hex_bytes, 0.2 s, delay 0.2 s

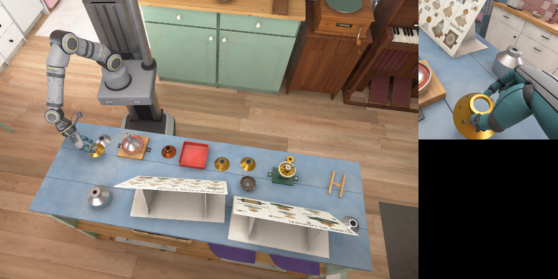R -557 1109 608, 44 89 13, 29 0 -96, 20, tips 13 17 104, 13 62 105, 5 37 56. Base. Camera 1203, -1 86 51, 100 1 0

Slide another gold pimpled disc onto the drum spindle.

A3F85479F89A8036D8F0F8008008008097EA7FF8008027EF800800800
